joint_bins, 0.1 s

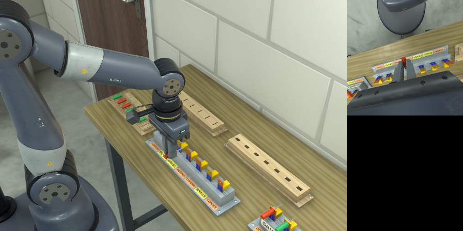R joints 20 5 111 1 65 -15, 333 -95 109, 0 1 -100, 8 100 1, 10. Torso joints 463. Base. Camera -112 -703 827, 47 62 -62, 77 -63 -4

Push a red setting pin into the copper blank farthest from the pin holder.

141 134 124 127 127 115 0 128 128 128 128
